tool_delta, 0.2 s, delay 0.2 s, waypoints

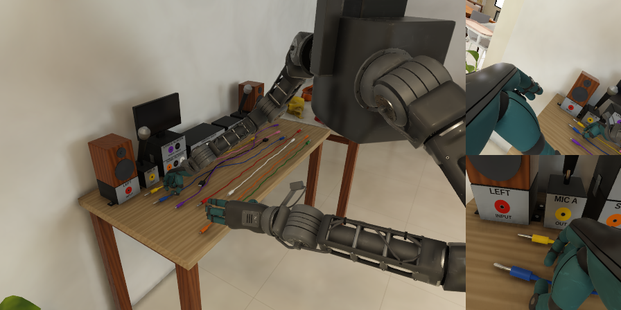R -260 707 1034, -33 88 -33, -71 1 71, 11, tips 18 29 106, 18 66 108, 6 43 74, -10 40 66. L -4 480 652, -23 44 87, 97 15 18, 96, tips 15 12 123, 21 -106 124, 4 -106 125, -13 -107 122. Base. Camera 726, 0 46 89, 100 1 0

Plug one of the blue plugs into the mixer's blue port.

R500501516499500501499t500500500i500500500m500500499r500500500 L500500500500500500500 B500500500
